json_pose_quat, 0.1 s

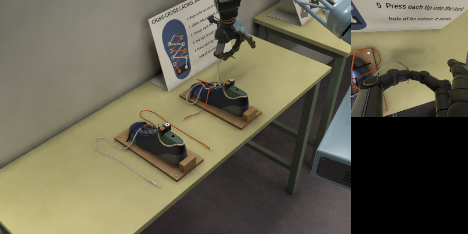R 700 -489 113, 0 -24 -97, -33 -92 23, 0, tips 0 -12 158, 30 101 173, 0 8 160, -30 101 173. Base. Camera 59 969 1087, 41 -66 -63, -86 -52 -2
{"arm": {"position": [0.700, -0.489, 0.113], "rotation": [0.120, 0.979, -0.164, 0.022], "gripper": 0.000, "thumb": [0.000, -0.012, 0.158], "index": [0.030, 0.101, 0.173], "middle": [0.000, 0.008, 0.160], "ring": [-0.030, 0.101, 0.173]}, "base": [0.000, 0.000, 0.000]}

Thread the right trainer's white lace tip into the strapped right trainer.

{"arm": {"position": [0.707, -0.454, 0.110], "rotation": [0.152, 0.946, -0.285, 0.004], "thumb": [0.000, 0.001, 0.150], "index": [0.030, 0.102, 0.172], "middle": [0.000, -0.013, 0.146], "ring": [-0.030, 0.102, 0.173]}}
